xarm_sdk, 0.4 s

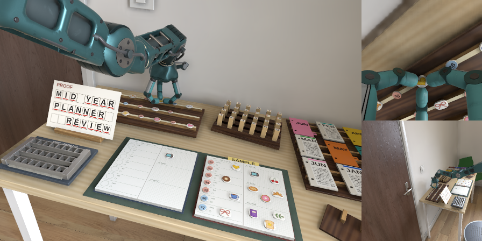R 679 -109 22, 1 5 -100, -93 -37 -3, 16, tips 0 -16 136, 15 8 136, -14 8 137. Base. Camera -62 -282 410, 85 11 -51, 18 -98 8
arm.set_servo_cartesian([679.1, -108.9, 22.1, -178.2, 2.7, -68.0])
arm.set_gripper_position(92)
arm.move_thumb(0.0, -15.6, 136.5)
arm.move_index(14.6, 8.4, 135.7)
arm.move_middle(-14.2, 8.2, 136.6)
base.move(0.0, 0.0, 0.0)

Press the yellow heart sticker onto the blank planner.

arm.set_servo_cartesian([678.1, -108.0, 26.2, -179.5, 1.0, -68.0])
arm.set_gripper_position(5)
arm.move_thumb(0.0, -12.1, 134.3)
arm.move_index(10.1, 6.0, 133.0)
arm.move_middle(-8.2, 4.2, 132.0)
base.move(-0.1, 0.0, 0.0)
